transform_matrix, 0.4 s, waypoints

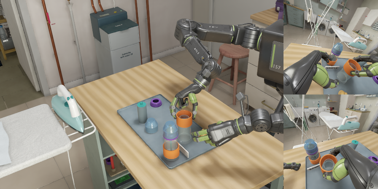R 570 -196 943, 46 33 -82, 58 -82 0, 56, tips 16 10 125, 24 82 125, 7 82 125, -10 43 56, -22 42 51. L 593 -85 937, -13 -82 -55, -99 16 0, 69, tips 15 -5 124, 23 -89 126, 6 -89 125, -9 -40 66, -22 -39 59. Base. Camera 1434 517 1774, -56 -63 -54, -71 70 -8
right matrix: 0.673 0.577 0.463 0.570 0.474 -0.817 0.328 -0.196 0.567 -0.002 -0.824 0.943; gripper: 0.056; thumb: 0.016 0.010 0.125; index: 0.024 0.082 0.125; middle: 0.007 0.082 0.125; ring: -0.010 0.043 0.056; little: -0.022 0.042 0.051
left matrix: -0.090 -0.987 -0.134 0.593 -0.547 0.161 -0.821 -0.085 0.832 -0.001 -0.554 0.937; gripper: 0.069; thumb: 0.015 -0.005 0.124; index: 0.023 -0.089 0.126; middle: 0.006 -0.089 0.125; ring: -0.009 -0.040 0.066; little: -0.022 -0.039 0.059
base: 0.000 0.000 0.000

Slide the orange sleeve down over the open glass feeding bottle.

right matrix: 0.684 0.569 0.455 0.571 0.470 -0.822 0.322 -0.195 0.557 -0.006 -0.830 0.939; gripper: 0.041; thumb: 0.017 0.054 0.112; index: 0.022 0.057 0.120; middle: 0.006 0.059 0.119; ring: -0.011 0.042 0.056; little: -0.021 0.042 0.051
left matrix: -0.087 -0.987 -0.133 0.595 -0.541 0.159 -0.826 -0.085 0.836 0.001 -0.548 0.936; thumb: 0.015 -0.004 0.124; ring: -0.010 -0.040 0.065; little: -0.021 -0.039 0.059
